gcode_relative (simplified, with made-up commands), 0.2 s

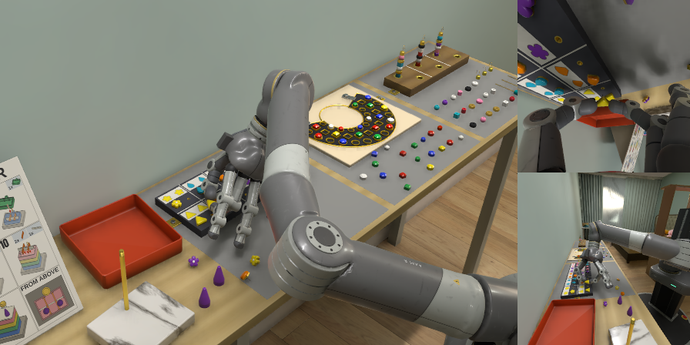R 669 -103 47, 40 38 -83, -63 77 5, 17, tips 0 -23 158, 30 112 166, 0 18 160, -30 113 166. Base. Camera 217 899 939, 27 -76 -59, -93 -37 5

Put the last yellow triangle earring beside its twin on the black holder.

G91 G1 X-0.4 Y-0.2 Z-6.0 A0.0 B0.0 C0.0 S2.4
